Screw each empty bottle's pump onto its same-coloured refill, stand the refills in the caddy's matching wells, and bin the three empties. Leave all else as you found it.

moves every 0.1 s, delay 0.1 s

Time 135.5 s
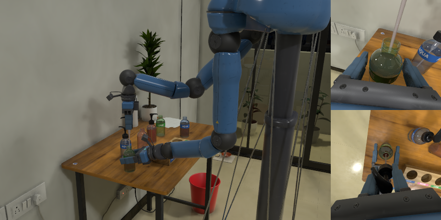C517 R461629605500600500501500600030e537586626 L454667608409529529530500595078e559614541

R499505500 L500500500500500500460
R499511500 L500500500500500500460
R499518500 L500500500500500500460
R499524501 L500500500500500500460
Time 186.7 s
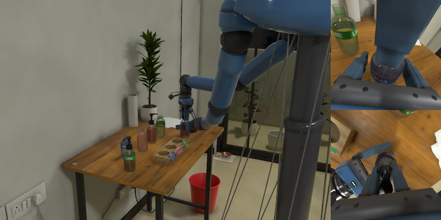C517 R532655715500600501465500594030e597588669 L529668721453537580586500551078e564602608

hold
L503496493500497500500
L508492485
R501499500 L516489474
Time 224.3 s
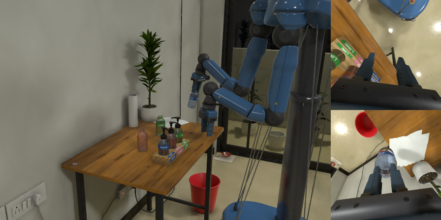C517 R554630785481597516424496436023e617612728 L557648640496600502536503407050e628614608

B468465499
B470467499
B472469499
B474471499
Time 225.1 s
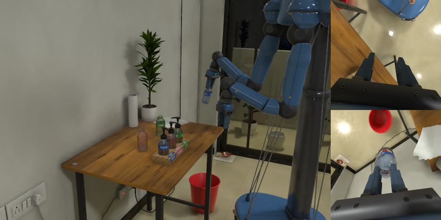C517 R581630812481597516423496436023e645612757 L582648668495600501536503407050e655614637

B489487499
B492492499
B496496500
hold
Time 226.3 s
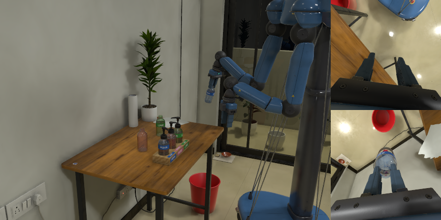C517 R584632816481597516423496436023e649613761 L586650671496600502535503407050e659615641

R500514500e499515501 L500513500e500516500
R500517501e499518500 L500517501e500518500
R500521500e500520500 L500522501e500520500
R500525500e502521498 L500525500e501521499
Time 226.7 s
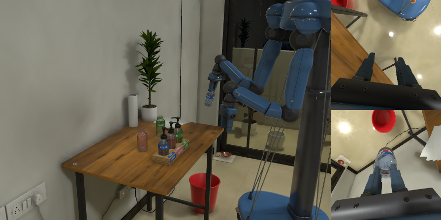C517 R584638816481597516423496436023e649618761 L586656672496600502535503407050e659621641

R500524500e502521499 L500524499e501520499
R500522500e501520499 L500522499e501520500
R500520500e500520500 L500520500e500520500
R501520500e500521500 L501520500e500520500
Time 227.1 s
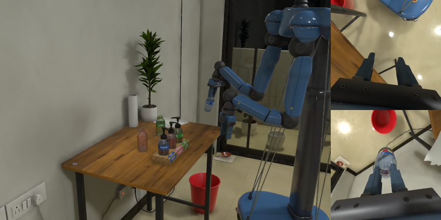C517 R584649816481597516423496436023e649627760 L586667671496600502535503407050e659630640

R501518500e500520500 L500518500e500520500
R500519500e500520500 L500519500e500520500
R500519500e500520500 L500519500e500520500
R500518499e500520500 L500519500e500520500
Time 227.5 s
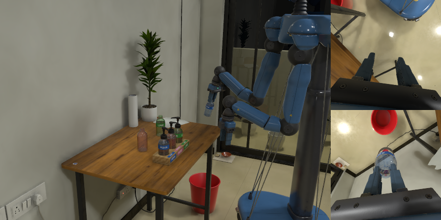C517 R584658816481597516423496436023e649636760 L586676671496600502535503407050e659638640

R500520500e500520500 L500520500e500520500
R500520500e500520500 L500520500e500520500
R500519500e500520500 L500519500e500520500
R500520500e500520500 L500519500e500520500
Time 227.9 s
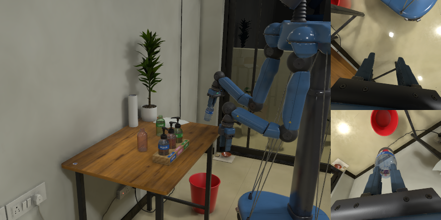C517 R584667816481597516423496436023e649647760 L586686671496600502535503407050e659650640

R500519500e500520500 L501519500e500520500
R500520500e500520500 L501520500e500520500
R500519500e500520500 L500519500e500520500
R500519500e500520500 L500520500e500520500
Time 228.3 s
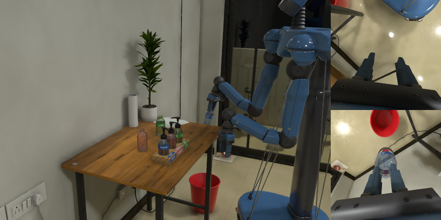C517 R584675816481597516423496436023e649654760 L586693671496600502535503407050e659656640

R500519500e500520500 L500520500e500520500
R500519500e500520500 L500519500e500520500
R501520500e500520500 L500520500e500520500
R501519500e500520500 L500519500e500520500
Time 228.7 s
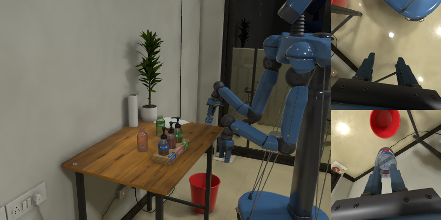C517 R584684816481597516423496436023e649663760 L586702671496600502535503407050e659665640

R500520500e500520500 L500520500e500520500
R500519500e500520500 L500519500e500520500
R500519499e500520500 L500519500e500520500
R500518500e499520500 L500518500e500520500
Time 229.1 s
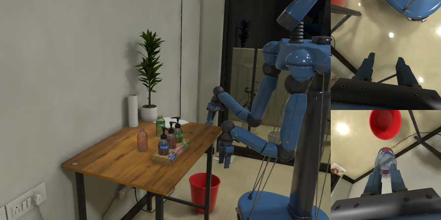C517 R584694816481597516423496436023e649674760 L586712671496600502535503407050e659676640

R500515500e498520501 L500516500e499520501
R500511500e498517502 L500511500e498517501
R500507500e499510501 L500507500e499510500
hold
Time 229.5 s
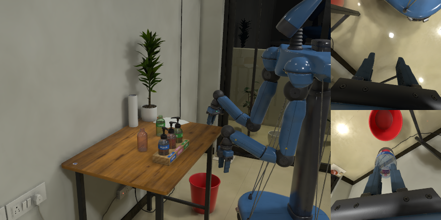C517 R584699816481597516423496436023e649680761 L586717672496600502535503407050e658682641

hold
hold
hold
R500501500
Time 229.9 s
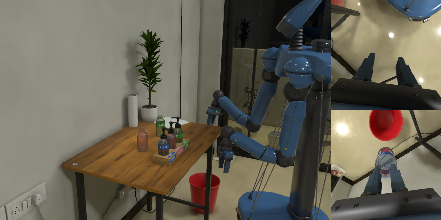C517 R584699816481597516423496436023e649681761 L586717671496600502535503407050e658683641

R500503500 L500502500
R500506500e500507500 L500506500e500507500
R500510500e499512500 L500511500e500513500
R500514500e499516500 L500514500e500516500
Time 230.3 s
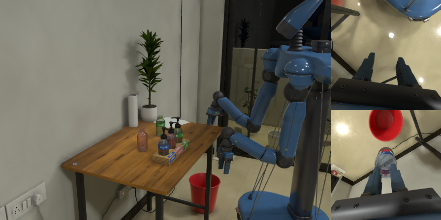C517 R584701816481597516423496436023e649682761 L586720671496600502535503407050e659684641

R500518500e500518500 L500518500e500518500
R500522500e501521499 L500522500e501520500
R500525500e502521498 L500526500e502521499
R500524500e502521498 L500524500e501520499
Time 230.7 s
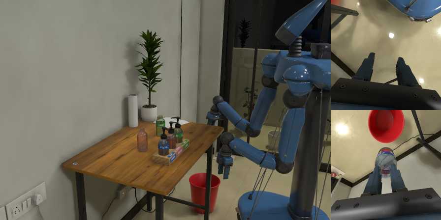C517 R584712816481597516423496436023e649692761 L586730672496600502535503407050e659694641

R500521500e501520499 L500521500e501520500
R500519500e500520500 L500519500e500520500
R500520500e500520500 L500519500e500520500
R500519500e500520500 L500519500e500520500
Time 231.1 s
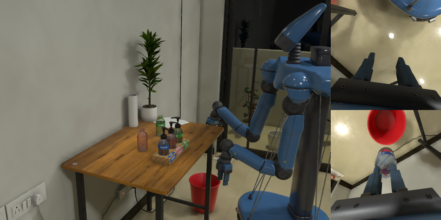C517 R584720816481597516423496436023e649699760 L586738671496600502535503407050e659701640

R501519499e500520500 L500520500e500520500
R501520500e501520500 L500521500e501520500
R500520500e500520500 L501520500e500520500
R500519500e499520500 L501518500e500520500
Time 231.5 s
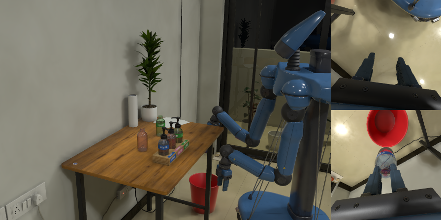C517 R584730816481597516423496436023e649710760 L586748672496600502535503407050e659712640

R500520500e500520500 L500520500e500520500
R500520500e500520500 L500520500e500520500
R500519500e500520500 L500519500e500520500
R500519500e500520500 L500520500e500520500
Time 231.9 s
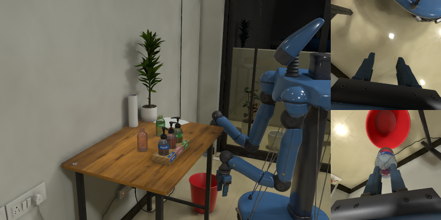C517 R584739816481597516423496436023e649719760 L586757672496600502535503407050e659721640

R500519500e500520500 L500519500e500520500
R500520500e500520500 L500519500e500520500
R500519500e500520500 L500519500e500520500
R500519500e500520500 L500519500e500520500
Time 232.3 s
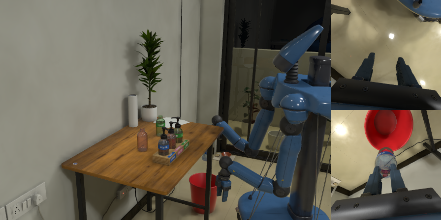C517 R584747816481597516423496436023e649725760 L586765672496600502535503407050e659728640

R500520500e500520500 L500520500e500520500
R500520500e500520500 L500520500e500520500
R500519500e500520500 L500520500e500520500
R500519500e500520500 L500519500e500520500
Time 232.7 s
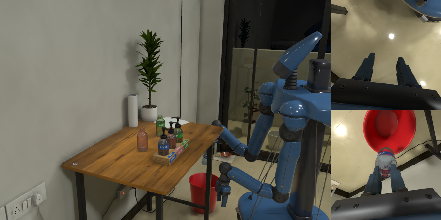C517 R584756816481597516423496436023e649736760 L586775672496600502535503407050e659739640

R500519500e500520500 L500519499e500520500
R500519500e500520500 L500519500e500520500
R500518500e500520500 L500519500e500520500
R500515500e499520501 L500516500e499520501
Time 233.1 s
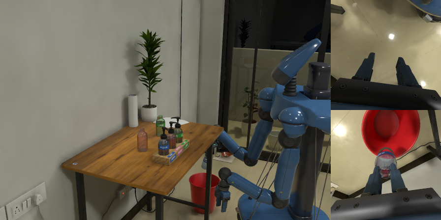C517 R584765816481597516423496436023e649745761 L586783671496600502535503407050e659748641

R500511500e498516502 L500511500e498517501
R500507500e499510501 L500506500e499510500
hold
hold
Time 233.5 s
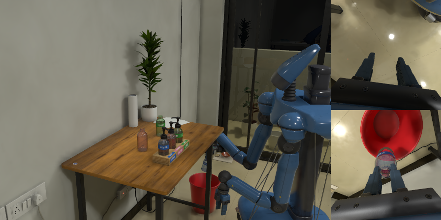C517 R584768816481597516423496436023e649750761 L586786671495600502535503407050e658752641

hold
hold
hold
R502508498498500497500
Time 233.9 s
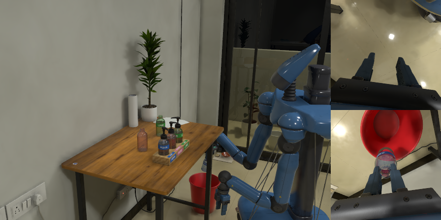C517 R584768816481597516423496436023e649750761 L586786671496600502535503407050e658752641

R504518496495500495500
R504530495494500493500
R504539495493500492500
R503544497494500493500
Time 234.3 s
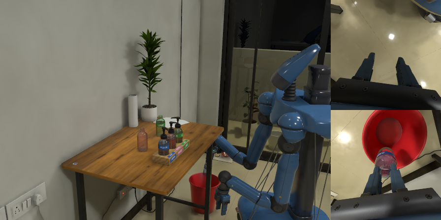C517 R586781814492599508423498436023e648750761 L586786671496600502535503407050e658752641

R502545499495500495500
R501545499496500496500
R501545499497500496500
R501545499498500497500
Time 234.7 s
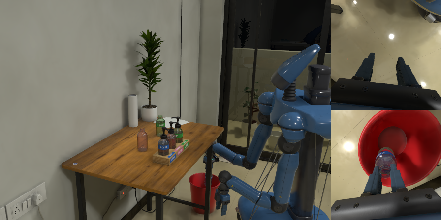C517 R587799814498600501423500437023e648750761 L586786671496600502535503407050e658752641

R500545499
R500544500
R500543500
R500542500
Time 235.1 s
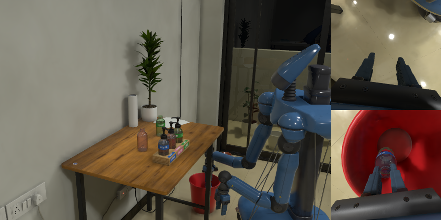C517 R587821813501600500423500437023e647749763 L586786671496600502535503407050e658752641

R500539500
R500534500
R501528500
R500520500
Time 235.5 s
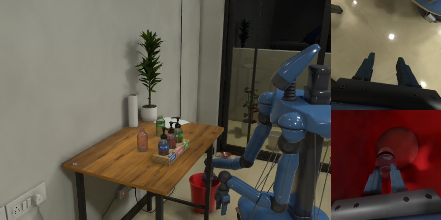C517 R587837813500600500423500437023e643748766 L586786671496600502535503407050e658752641

R500514500
R500509500
R500505500
R500502500
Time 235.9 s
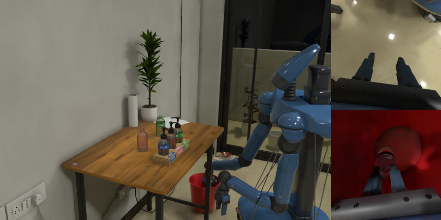C517 R587842813500600500423500437023e641747767 L586786671496600502535503407050e658752641

hold
R500500500
hold
R500500500500499500527
